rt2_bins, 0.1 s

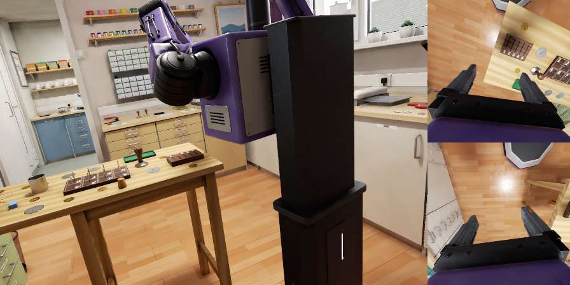R 353 -381 266, 0 0 -100, 0 100 0, 94. L 558 -26 281, 0 0 -100, -1 100 0, 94. Base. Camera -514 511 366, 84 -48 -26, -53 -84 -14

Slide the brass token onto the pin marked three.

0 128 128 128 128 128 128 0 117 128 124 128 128 146 23 128 128 128
